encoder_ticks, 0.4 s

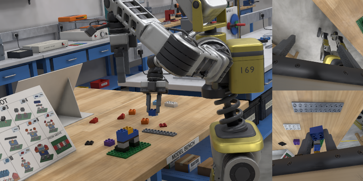R joints 63 97 -85 136 -88 53 -41, 276 -274 108, 11 39 -92, -96 27 0, 30. L joints 127 69 -88 117 -59 115 -124, 310 290 380, 0 0 -100, 0 -100 0, 110. Torso joints 477. Base. Camera 144 1558 628, 10 -97 -23, -99 -9 -8
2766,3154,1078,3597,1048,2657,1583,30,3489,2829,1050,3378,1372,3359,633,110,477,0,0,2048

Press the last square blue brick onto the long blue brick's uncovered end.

2801,2922,1140,3591,909,2740,1968,20,3489,2829,1050,3378,1372,3359,633,110,477,0,0,2048
